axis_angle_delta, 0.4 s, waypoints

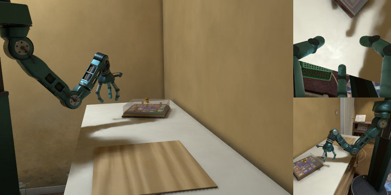R 546 -116 919, 10 -6 -99, -85 -52 -5, 75, tips 0 -46 153, 40 23 153, -40 23 153. Base. Camera -727 -1144 1214, 84 51 -18, 52 -86 -3

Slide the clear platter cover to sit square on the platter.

position: -0.3 0.4 0.5; rotation: 0.69 0.72 -0.04 0.6; thumb: 0.0 -0.1 -0.1; index: -0.1 -0.1 0.0; middle: 0.0 -0.1 0.0
base: 0.0 0.0 0.0
